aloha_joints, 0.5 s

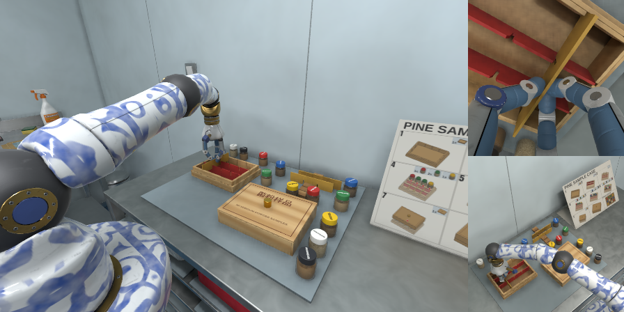R joints -12 75 45 39 -45 78 -50, 642 273 918, 0 -3 -100, 1 100 -3, 0, tips 0 -9 146, 6 4 145, -5 4 146. Torso joints 591. Base. Camera 69 -336 1282, 69 61 -39, 65 -76 -5
[-0.213, 1.302, 0.786, 0.679, -0.793, 1.366, -0.869, 0.00, 0.000, -0.009, 0.146, 0.006, 0.004, 0.145, -0.005, 0.004, 0.146, 0.591, 0.000, 0.000, 0.000]

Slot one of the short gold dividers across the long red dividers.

[-0.216, 1.329, 0.775, 0.680, -0.796, 1.336, -0.868, 0.11, 0.000, 0.010, 0.135, -0.016, -0.009, 0.128, 0.016, -0.009, 0.128, 0.591, 0.000, 0.000, 0.000]
